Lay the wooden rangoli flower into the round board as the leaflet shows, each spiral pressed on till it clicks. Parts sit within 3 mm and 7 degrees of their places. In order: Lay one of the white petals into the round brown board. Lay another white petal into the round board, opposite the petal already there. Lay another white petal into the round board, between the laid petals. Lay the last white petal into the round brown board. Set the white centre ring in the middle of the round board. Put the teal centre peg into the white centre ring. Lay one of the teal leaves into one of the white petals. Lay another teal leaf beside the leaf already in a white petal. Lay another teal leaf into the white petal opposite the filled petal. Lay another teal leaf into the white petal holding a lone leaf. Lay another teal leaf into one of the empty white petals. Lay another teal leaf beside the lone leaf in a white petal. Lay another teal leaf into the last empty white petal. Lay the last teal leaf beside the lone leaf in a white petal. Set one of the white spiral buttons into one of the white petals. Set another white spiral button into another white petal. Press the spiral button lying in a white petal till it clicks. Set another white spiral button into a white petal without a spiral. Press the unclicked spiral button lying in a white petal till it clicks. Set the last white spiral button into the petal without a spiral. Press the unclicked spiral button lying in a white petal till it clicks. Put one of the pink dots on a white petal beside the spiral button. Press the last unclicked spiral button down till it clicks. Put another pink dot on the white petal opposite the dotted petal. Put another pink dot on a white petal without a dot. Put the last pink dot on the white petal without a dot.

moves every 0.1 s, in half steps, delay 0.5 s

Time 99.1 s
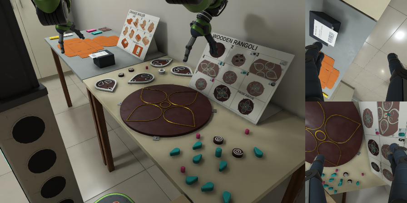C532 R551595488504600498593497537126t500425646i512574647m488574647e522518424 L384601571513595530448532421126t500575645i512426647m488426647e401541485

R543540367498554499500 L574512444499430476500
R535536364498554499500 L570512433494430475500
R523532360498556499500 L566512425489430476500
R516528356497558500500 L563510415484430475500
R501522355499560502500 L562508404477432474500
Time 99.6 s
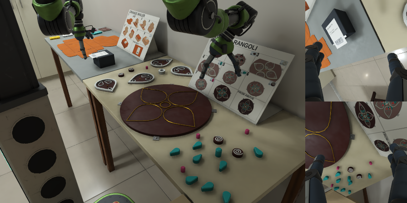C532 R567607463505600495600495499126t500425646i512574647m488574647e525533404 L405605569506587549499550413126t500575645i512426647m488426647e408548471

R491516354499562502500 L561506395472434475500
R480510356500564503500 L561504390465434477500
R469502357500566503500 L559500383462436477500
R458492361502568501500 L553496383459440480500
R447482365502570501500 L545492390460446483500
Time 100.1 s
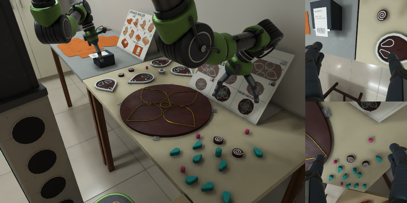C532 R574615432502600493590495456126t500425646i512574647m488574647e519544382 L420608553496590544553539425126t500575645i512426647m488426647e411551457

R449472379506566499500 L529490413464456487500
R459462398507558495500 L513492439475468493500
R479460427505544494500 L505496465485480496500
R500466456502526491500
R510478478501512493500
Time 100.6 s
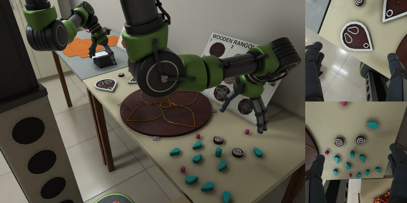C532 R568615400496600495557498418126t500425646i512574647m488574647e500552365 L433608527497599515588510454126t500575645i512426647m488426647e411553442

L498500499
R503496497
hold
hold
hold
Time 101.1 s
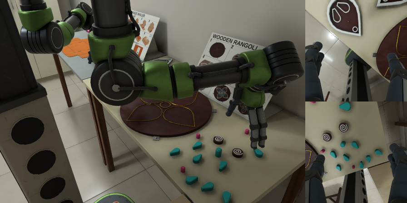C532 R562608382499600500524501403126t500425646i512574647m488574647e482553360 L436607516500600500596500472126t500575645i512426647m488426647e410553436

hold
hold
R500498497
L497500497
hold
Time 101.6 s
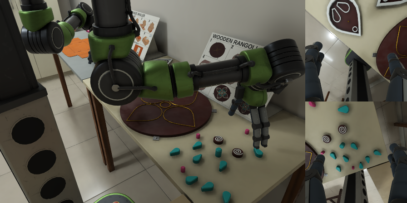C532 R563607381500600500523500403126t500425646i512574647m488574647e481553360 L436607516500600500596500472126t500575645i512426647m488426647e410553435

L497498497
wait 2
B501501499
B507507494
B517517486
B527527478
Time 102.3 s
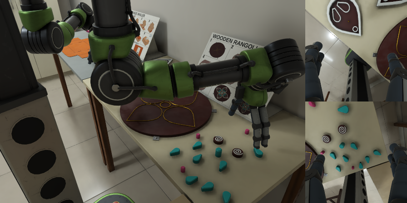C532 R563607381500600500523500403126t500425646i512574647m488574647e481553360 L436607516500600500596500471126t500575645i512426647m488426647e410553435

B535534472
B540538468
R500500507 B540539468
B536536470
B530529475
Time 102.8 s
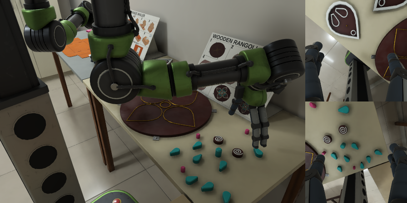C532 R563607383500600501520501402126t500425646i512574647m488574647e481553364 L440606521500600501595500469126t500575645i512426647m488426647e411553441

B521519483
B509509492
hold
hold
L497498496500500500500
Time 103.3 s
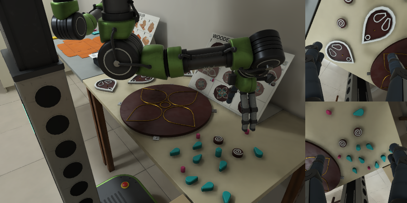C532 R564607399500600500510500401126t500425646i512574647m488574647e480553387 L456608549500600500591500459126t500575645i512426647m488426647e420553472

hold
hold
hold
hold
hold
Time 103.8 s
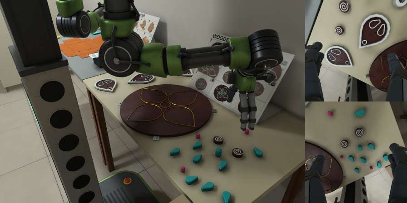C532 R564607400500600500507500400126t500425646i512574647m488574647e480553393 L461607554500600500590500456126t500575645i512426647m488426647e422553479

hold
R486502492t500506500i500494500m500494500 L513514493500504500500
R474506490t500512500i500488500m500488500 L529536493500512500500
R456512484 L554566489500526500500
R443514479t500511499i500490499m500490499 L571590485501536498500
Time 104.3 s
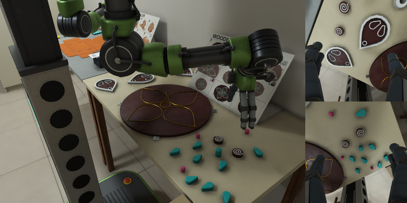C532 R565607401500600500507500400126t500425646i512574647m488574647e480553393 L462607555500600500590500456126t500575645i512426647m488426647e423553480

R445520480500502500500t500511500i500489500m500489500 L576608483501544498500
R456520484t500511500i500489500m500489500 L570616482501546498500
R474516490t500512500i500488500m500488500 L549604486501538498500
Rt500511500i500489500m500489500 L531582490501528498500
Rt500511500i500488500m500488500 L515548494
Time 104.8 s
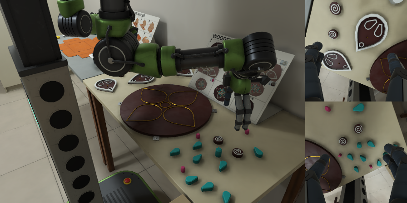C532 R561608399500600500507500400111t500435646i512563647m488563647e476552394 L466613554499600500586500450126t500575645i512426647m488426647e423553481

Rt500512500i500488500m500488500
Rt500512500i500488500m500488500 L499504497
Rt500512500i500488500m500488500
Rt500512500i500488500m500488500
Rt500512500i500488500m500488500
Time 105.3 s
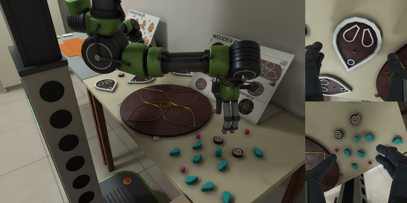C532 R552612396500600500506500400076t500453646i512546647m488546647e469551396 L481638551500600500566500425126t500575645i512426647m488426647e428552492

Rt500502499i500498499m500498499
Rt500506498i500495499m500495499
Rt500502500i500498500m500498500
Rt500505500i500496500m500496500 L498500499
Rt500506499i500495499m500495499 L498510499
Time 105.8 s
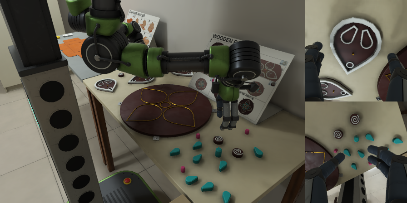C532 R552612396500600500506500400042t500470646i512529647m488529647e469551396 L481639550500600501566500425126t500575645i512426647m488426647e429552493

Rt500499500i500500501m500499500 L497520501
Rt500502500i500498500m500498500 L499528502498500499500
Rt500499501m500499501 L500528500
Rt500502500m500499500 L499526497
Rt500500501i500499500m500499500 L498522499
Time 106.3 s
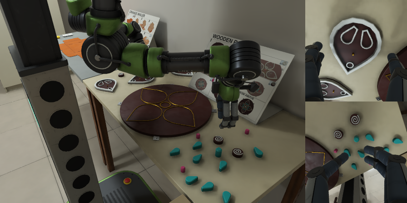C532 R552612396500600500506500400029t500477645i512523646m488523646e469551396 L481639550500600500566500425126t500575645i512426647m488426647e429552493

Rt500502500i500498500m500498500 L498516499
Rt500499500i500499500m500500501
hold
Rt500499500m500501500
hold
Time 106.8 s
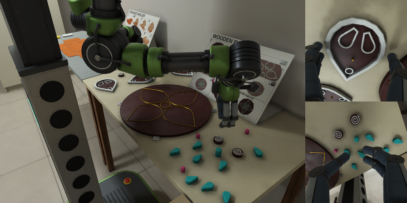C532 R552612396500600500506500400026t500478645i512521646m488521646e469551396 L481645550500600500566499425126t500575645i512426647m488426647e431552496

L498500499
hold
Lt500496500i500504500m500504500
Lt500495500i500505500m500505500
Lt500495500i500505500m500505500
Lt500495500i500504500m500504500
Lt500501500i500499500m500505500
Lt500501500
Lt500495501i500504501m500502500
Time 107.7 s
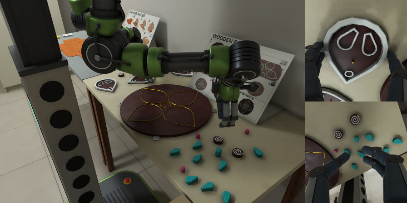C532 R552612396500600500506500400025t500478645i512520646m488521647e469551396 L481647551500600500566499425126t500573646i512428647m488428647e431552497

Lt500487503i500509502m500504502
Lt500482504i500513503m500508503
Lm500511503
L500496500i500513503m500512503
L500484500i500514503
L500464496500504500500
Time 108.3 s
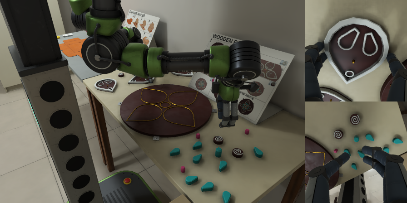C532 R552612396500600500506500400025t500478645i512520646m488521647e469551396 L481647551500600500566499425124t500572645i512429646m488434647e431552497

L504438477500520500500
L510420453500542500500
L518430418500568500500
L526452388500586500500
L530476372500598500500
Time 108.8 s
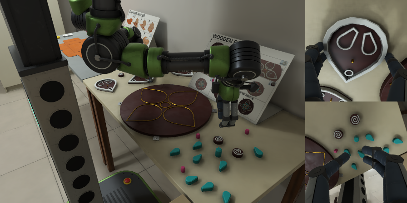C532 R552612396500600500506500400025t500478645i512520646m488521647e469551396 L481646551500600500566499425119t500568646i512431647m488433647e431552497

L531490371500602500500
L533498372500602500500
L531502371500602500500
L531506366499598497500
L529516370499592497500
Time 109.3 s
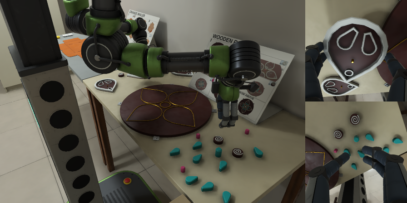C532 R552612396500600500506500400025t500478645i512520646m488521647e469551396 L485632535500600500527500404119t500568646i512431647m488433647e428553489

L524530396497574501500
L515540433496554503500
L508532465495530504500
hold
hold
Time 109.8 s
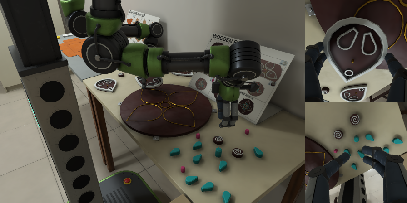C532 R552612396500600500506500400025t500478645i512520646m488521647e469551396 L492632507501600502452502412119t500568646i512431647m488433647e426553485

hold
hold
hold
L499508502502500501500
L499516502503500502500
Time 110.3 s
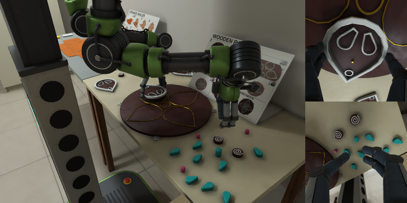C532 R552612396500600500506500400025t500478645i512520646m488521647e469551396 L495638495499600500428499431119t500568646i512431647m488433647e430553486

L499520502505500503500
L498520499
L498516499
L498514499
L498510499
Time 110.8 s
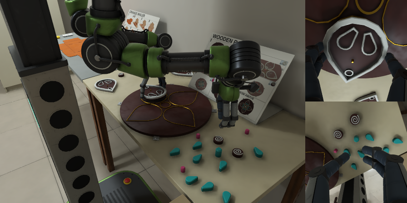C532 R552612396500600500506500400025t500478645i512520646m488521647e469551396 L495639495499600500428499431119t500568646i512431647m488433647e431553486

hold
hold
L498500499
hold
hold
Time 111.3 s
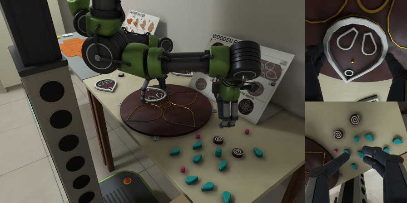C532 R552612396500600500506500400025t500478645i512520646m488521647e469551396 L495644495498600502428500431119t500568646i512431647m488433647e433552486

Lt500493502i500507502m500506501
Lt500501500i500501500m500501500
Lt500501500i500498500m500498500
Lt500502500i500497500m500497500
Lt500503500i500496500m500496500
hold
Lt500502500i500499500
Lt500501500m500499500
L497492501t500501500m500499500
L497478501
L486458508503500495500
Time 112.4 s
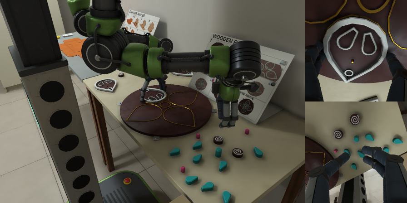C532 R552612396500600500506500400025t500478645i512520646m488521647e469551396 L495644495498600502428500431126t500571645i512428646m488430647e433552486

L464442519506500485500
L433442538509500480500
L399460558511504481500
L378478571510510487500
L367492577507516495500
L366498579506518501500
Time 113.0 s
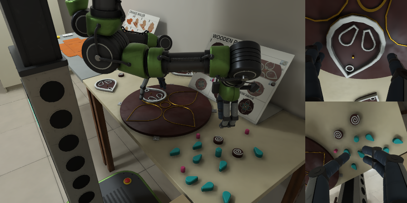C532 R552612396500600500506500400025t500478645i512520646m488521647e469551396 L494639496500600503428502431126t500574645i512426646m488427647e431553486

L368500580505520507500
L368500580503518511500
L368500580498518515500
L369504578493514517500
L372512577488510516500
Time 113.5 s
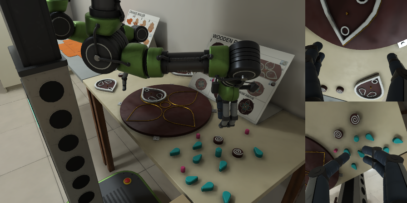C532 R552612396500600500506500400025t500478645i512520646m488521647e469551396 L474633508511599507425514435126t500574645i512426646m488427647e409551476

L389526566489506512500
L421540547492504509500
L453540526
L478526511
hold
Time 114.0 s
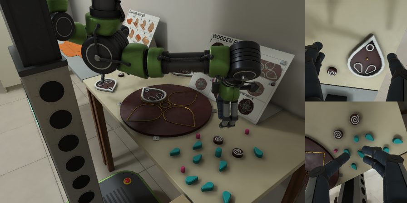C532 R552612396500600500506500400025t500478645i512520646m488521647e469551396 L443633528505600504416507447126t500574645i512426646m488427647e411550464

L497502501
hold
hold
hold
hold
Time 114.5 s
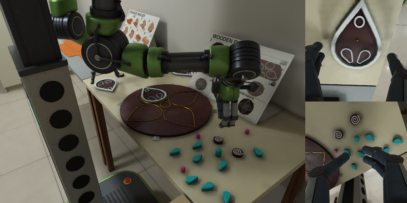C532 R552612396500600500506500400025t500478645i512520646m488521647e469551396 L429640536501600499414500449126t500574645i512426646m488427647e419552469

L500500500
hold
L500500500
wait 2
L497508501500502500500t500501500m500499500
L496518503
L496524503
L497526501
L498524499
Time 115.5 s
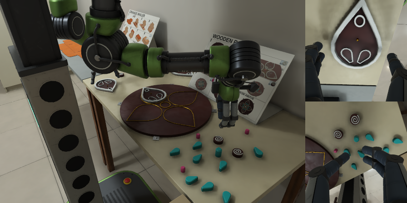C532 R552612396500600500506500400025t500478645i512520646m488521647e469551396 L429640536500600500414500449126t500574645i512426646m488427647e419552469

L498522499
L500516500
L500510500
hold
hold
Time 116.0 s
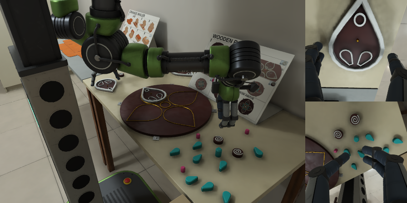C532 R552612396500600500506500400025t500478645i512520646m488521647e469551396 L429644536500600500414500450126t500575645i512426646m488426646e420552471

L498500499
hold
hold
hold
hold
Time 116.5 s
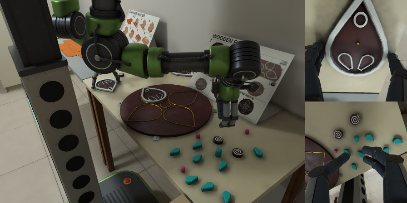C532 R552612396500600500506500400025t500478645i512520646m488521647e469551396 L429647536500600500414500449126t500575645i512426646m488426646e420552473

L499498497
hold
hold
L498500499
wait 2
Lt500494500i500506500m500505500
hold
Li500506500m500505500
Lt500501500i500505500
Lt500496501i500503501m500503501
Lt500490503i500506502m500506502
Lt500483504i500509503m500510503
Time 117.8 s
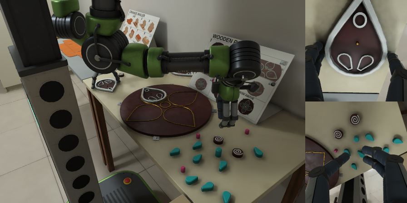C532 R552612396500600500506500400025t500478645i512520646m488521647e469551396 L429647536500600500414500450126t500575645i512427646m488426646e420552472

Lt500484504i500511503m500511503
L500488500t500484503i500512503m500512503
L500468500t500485503
L512444495m500513503
L536422486
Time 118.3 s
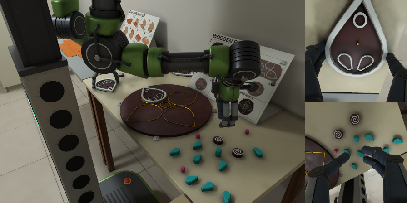C532 R552612396500600500506500400025t500478645i512520646m488521647e469551396 L429647536500600500414500449120t500569646i512433647m488431647e420552472

L567424471505500496500
L600446457510502490500
L619474443512504486500
L630490435512502484500
L629498430507498483500
L627500424503496483500
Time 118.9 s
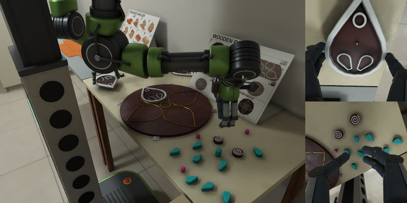C532 R552612396500600500506500400025t500478645i512520646m488521647e469551396 L431639535500600500414500449120t500568646i512433647m488431647e418552469

L625500421499494486500
L621500414495494488500
L618500408492492493500
L616500404490492497500
L611500400490494501500
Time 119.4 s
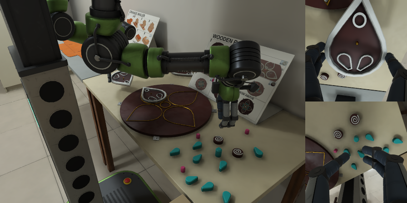C532 R552612396500600500506500400025t500478645i512520646m488521647e469551396 L457632524508599509414511451120t500568646i512433647m488431647e409551469

L607500395490496506500
L603498390491498509500
L600498387490500513500
L595498384492502514500
L589498378494504515500
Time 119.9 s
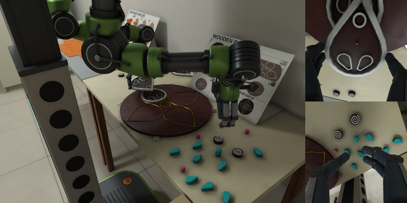C532 R552612396500600500506500400025t500478645i512520646m488521647e469551396 L484632505514599508417516446120t500568646i512433647m488431647e413552480

L581502376496502511500
L575510375
L560522394496500503500
L540536421
L521536454
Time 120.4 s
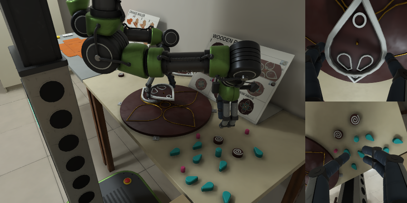C532 R552612396500600500506500400025t500478645i512520646m488521647e469551396 L507632481506600502417506444120t500568646i512433647m488431647e435552484

hold
L501508494
hold
L497500501
hold
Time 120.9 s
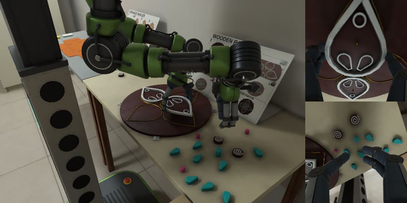C532 R552612396500600500506500400025t500478645i512520646m488521647e469551396 L522636456500600501416500445120t500568646i512433647m488431647e458546478

hold
hold
hold
L496498503
hold
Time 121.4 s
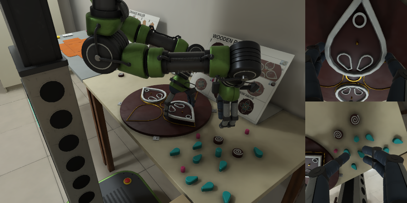C532 R552612396500600500506500400025t500478645i512520646m488521647e469551396 L523639454500600500416500445120t500568646i512433647m488431647e462545477

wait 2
L497506501498498499500
L496514500
L496518500497498496500
L496518500
L497516501
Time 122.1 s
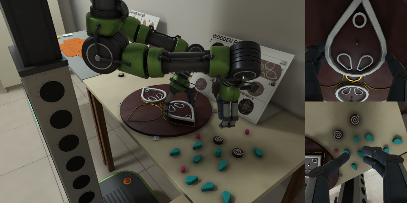C532 R552612396500600500506500400025t500478645i512520646m488521647e469551396 L523639454500600500416500445120t500568646i512433647m488431647e462545477

L497514501
L500510500
L497506501
hold
hold
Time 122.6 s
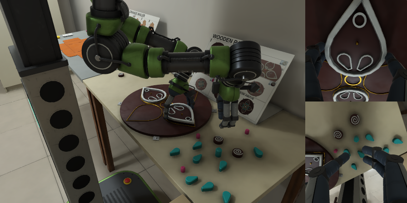C532 R552612396500600500506500400025t500478645i512520646m488521647e469551396 L523642454501600499417501444120t500568646i512433647m488431647e462545477

L497502501t500493502i500506502m500506502
Lt500501500i500501500m500501500
Lt500502500i500498500m500498500
Lt500503500i500497500m500497500
Lt500503500i500496500m500496500
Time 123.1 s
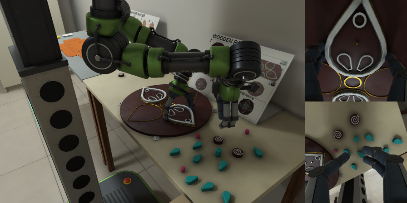C532 R552612396500600500506500400025t500478645i512520646m488521647e469551396 L523644454502600499417501444120t500568646i512433647m488431647e463544477

Lm500498500
Lt500502500i500498500
hold
L497488501
L497468501
L498438503500488500500
L500402512500466500500
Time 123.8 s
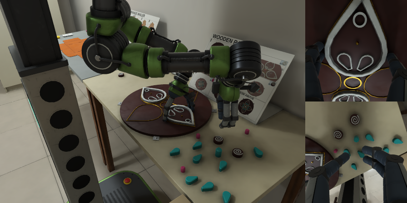C532 R552612396500600500506500400025t500478645i512520646m488521647e469551396 L523644454502600499417501444126t500574645i512428646m488426646e464544477

L502384533500444500500
L503382564500426500500
L507408598499414502500
L511444623499404502500
L514474639499400502500
L517490642502396501500
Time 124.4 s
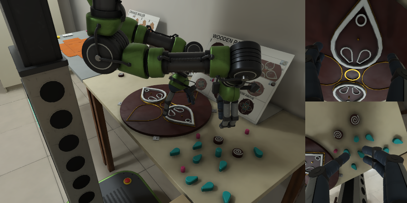C532 R552612396500600500506500400025t500478645i512520646m488521647e469551396 L523635455502600499421501438126t500574645i512427647m488427646e457547479

L516496640502396501500
L515498637502396501500
L513500633502396501500
L514500631503396499500
L515500632503396499500
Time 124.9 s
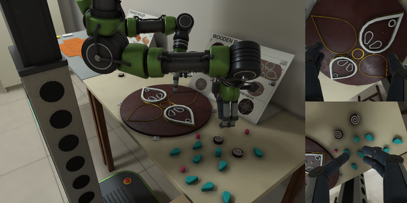C532 R552612396500600500506500400025t500478645i512520646m488521647e469551396 L525617473502600499468500405126t500574645i512427647m488427646e444551486

L517500633503396499500
L518500636501394498500
L516500640503394499500
L517498645503396499500
L518498648503400499500
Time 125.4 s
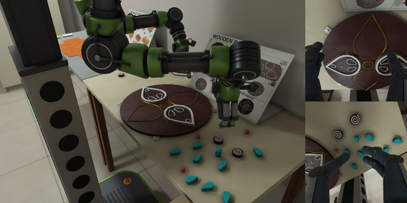C532 R552612396500600500506500400025t500478645i512520646m488521647e469551396 L530617506500600500553500415126t500574645i512427647m488427646e440551490

L520498649503406499500
L518498648503412499500
L517498633503428499500
L513496608503446499500
L508496571503466499500
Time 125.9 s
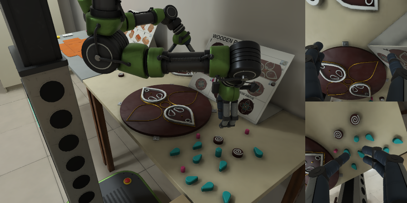C532 R552612396500600500506500400025t500478645i512520646m488521647e469551396 L533617537499600499598501479126t500574645i512427647m488427646e444550496

L505496537
L500498512503494499500
L499498502
hold
hold
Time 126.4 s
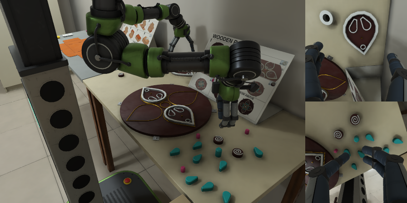C532 R552612396500600500506500400025t500478645i512520646m488521647e469551396 L537617568500600499592501540126t500574645i512427647m488427646e455544508

R498504499 L498502499
R498514499e503516499 L498514499e502514501
R498532499e503534499 L498530499e502532501
R498548499e503548499 L498548499e503546502
R498560499e503552499 L498560499e505548503
